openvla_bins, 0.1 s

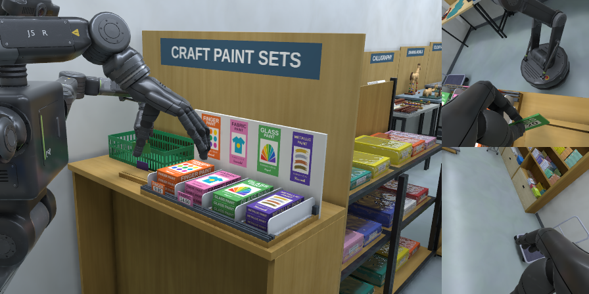R -92 7 764, -2 96 26, 100 0 8, 96, tips 15 -12 123, 21 106 124, 4 106 125, -13 107 122, -28 104 102. L -324 -14 1724, -1 92 40, 4 -40 92, 0, tips 15 -38 124, 17 -51 125, 6 -45 62, -10 -43 56, -22 -42 51. Base. Camera 613, 2 -97 -26

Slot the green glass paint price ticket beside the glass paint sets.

128 128 128 128 128 128 255 128 128 128 128 128 128 128 128 128 128 128 128 128 128 128 145 127 114 127 111 124 0 128 128 128 128 128 128 128 128 128 128 128 128 128 128 128 128 128 128
